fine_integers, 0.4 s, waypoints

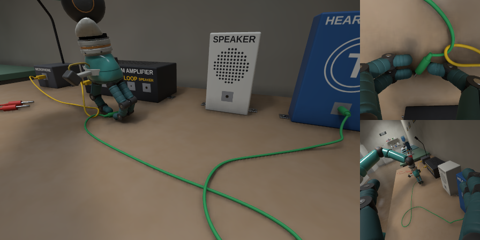R 482 -215 343, 19 98 -7, 94 -20 -29, 126, tips 0 -75 146, 12 74 147, -12 74 147. L 497 341 3, 12 -2 -99, 13 99 0, 21, tips 0 19 130, 12 -19 131, -12 -19 131. Base. Head 23 24. Camera 187 36 171, 84 35 -41, 39 -92 0
48190,-21476,34309,-15107,-9087,-11013,12610,0,-7491,14558,1151,7365,14673,-1152,7364,14673,49685,34060,298,1934,30160,-177,2070,0,1902,12960,1152,-1869,13061,-1151,-1889,13061,0,0,0,3990,4194

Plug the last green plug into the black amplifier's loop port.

48180,-21466,34321,-15107,-9089,-11014,12610,0,-7487,14559,1152,7361,14675,-1152,7361,14675,49249,34408,187,5640,29700,-475,2192,0,2012,12965,1151,-1898,13074,-1151,-1918,13075,8,-4,-1,3991,4192
